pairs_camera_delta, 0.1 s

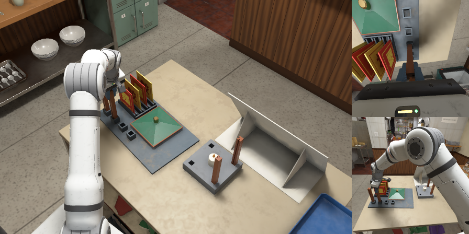R -269 -91 1437, -15 52 84, -76 49 -43, 17. Base. Camera 1207, 1 -65 -76

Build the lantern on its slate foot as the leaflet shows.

position x=+0 y=-17 z=-20 grip=-17 | base forward=+0 left=+0 turn_left=+0.0
